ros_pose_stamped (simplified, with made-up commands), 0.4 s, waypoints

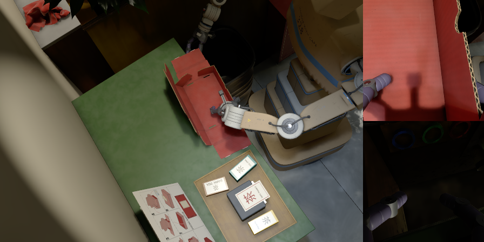R 507 -317 805, 66 36 -65, -21 93 31, 41, tips 0 -29 146, 0 28 146. L 458 10 881, -5 -58 -82, -99 -5 9, 74, tips 0 41 145, 0 -49 145. Base. Camera 639 659 2549, 1 -36 -93, -93 33 -14
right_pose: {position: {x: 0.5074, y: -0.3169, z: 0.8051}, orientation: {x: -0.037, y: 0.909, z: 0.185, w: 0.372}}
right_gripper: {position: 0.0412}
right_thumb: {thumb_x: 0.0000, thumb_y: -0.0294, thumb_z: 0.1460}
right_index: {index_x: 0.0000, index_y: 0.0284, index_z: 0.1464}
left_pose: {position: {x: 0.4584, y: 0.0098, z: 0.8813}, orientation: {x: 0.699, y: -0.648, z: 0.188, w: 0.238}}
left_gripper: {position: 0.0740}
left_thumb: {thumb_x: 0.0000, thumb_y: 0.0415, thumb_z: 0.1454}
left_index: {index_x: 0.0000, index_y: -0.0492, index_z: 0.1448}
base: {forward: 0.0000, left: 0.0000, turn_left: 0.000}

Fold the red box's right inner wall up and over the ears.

right_pose: {position: {x: 0.4998, y: -0.3198, z: 0.8636}, orientation: {x: -0.038, y: 0.909, z: 0.186, w: 0.371}}
right_gripper: {position: 0.0414}
right_thumb: {thumb_x: 0.0000, thumb_y: -0.0295, thumb_z: 0.1459}
right_index: {index_x: 0.0000, index_y: 0.0285, index_z: 0.1461}
left_pose: {position: {x: 0.4509, y: 0.0120, z: 0.8690}, orientation: {x: 0.704, y: -0.643, z: 0.169, w: 0.250}}
left_gripper: {position: 0.0596}
left_thumb: {thumb_x: 0.0000, thumb_y: 0.0422, thumb_z: 0.1458}
left_index: {index_x: 0.0000, index_y: -0.0424, index_z: 0.1468}
base: {forward: -0.0002, left: 0.0000, turn_left: 0.000}
